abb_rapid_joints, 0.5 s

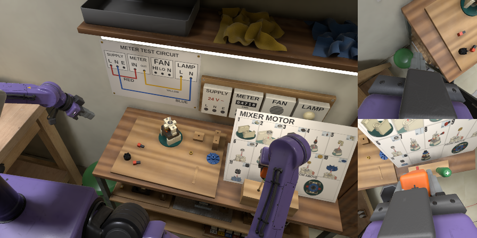R joints 139 115 77 104 -55 -127 40, 358 -621 232, 40 -5 -91, -11 -99 0, 46. L joints 125 36 47 106 -63 -38 19, 560 83 127, 35 -40 -84, -75 -66 0, 0. Torso joints 745. Base. Camera -128 -403 947, 66 10 -74, 16 -99 0
T_ROB_R: MoveAbsJ [139.2,115.1,77.0,104.0,-55.3,-127.3,39.9], vmax, fine, tool0;
T_ROB_R: g_MoveTo 46.3;
T_ROB_L: MoveAbsJ [125.0,36.3,47.0,106.3,-62.6,-37.7,18.9], vmax, fine, tool0;
T_ROB_L: g_MoveTo 0.0;
Set_torso [745.4];
Set_base [0.0,0.0,0.0];

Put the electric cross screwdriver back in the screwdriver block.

T_ROB_R: MoveAbsJ [139.6,116.9,75.2,105.1,-57.7,-125.2,38.1], vmax, fine, tool0;
T_ROB_R: g_MoveTo 36.2;
T_ROB_L: MoveAbsJ [125.1,36.3,47.0,106.4,-62.7,-37.6,18.9], vmax, fine, tool0;
